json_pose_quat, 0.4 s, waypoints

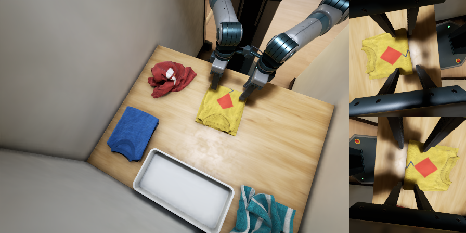R 361 -65 51, 16 -4 -99, 98 -12 17, 43. L 374 65 52, 14 -18 -97, -98 12 -16, 58. Camera 789 -23 812, -27 -21 -94, -31 94 -12
{"right": {"position": [0.361, -0.065, 0.051], "rotation": [0.071, 0.745, 0.661, 0.047], "gripper": 0.043}, "left": {"position": [0.374, 0.065, 0.052], "rotation": [0.006, 0.654, -0.748, 0.114], "gripper": 0.058}}

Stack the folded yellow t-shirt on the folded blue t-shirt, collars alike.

{"right": {"position": [0.361, -0.064, 0.029], "rotation": [0.075, 0.745, 0.661, 0.047], "gripper": 0.048}, "left": {"position": [0.375, 0.065, 0.030], "rotation": [0.006, 0.654, -0.747, 0.118], "gripper": 0.042}}
